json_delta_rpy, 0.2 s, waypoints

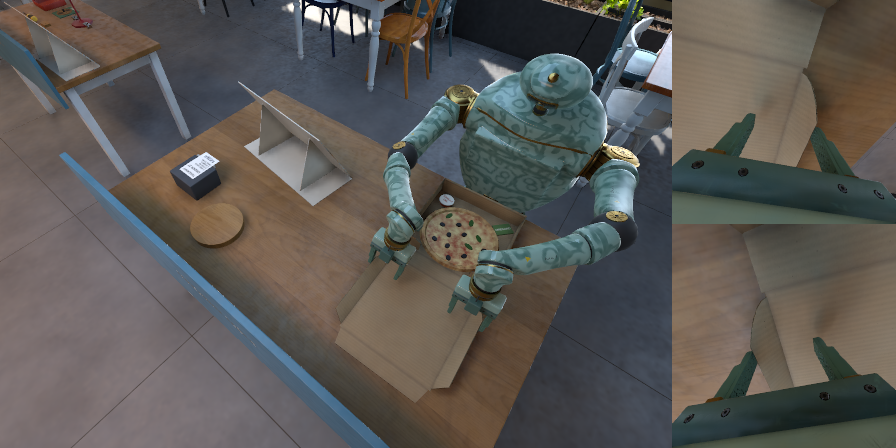R 717 -122 38, 15 -6 -99, -4 100 -7, 79. L 706 135 40, 15 8 -99, -4 100 7, 78. Base. Camera 1199 83 924, -46 -37 -80, -63 78 0

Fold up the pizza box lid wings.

{"right": {"position": {"x": -1.3, "y": 12.3, "z": 1.2}, "rotation": {"roll": 3.2, "pitch": 0.0, "yaw": 0.4}, "grip": 0.67}, "left": {"position": {"x": -1.3, "y": -11.4, "z": 0.2}, "rotation": {"roll": -2.9, "pitch": 0.1, "yaw": -0.5}, "grip": 0.67}, "base": {"forward": -0.1, "left": 0.1, "turn_left": 0.0}}
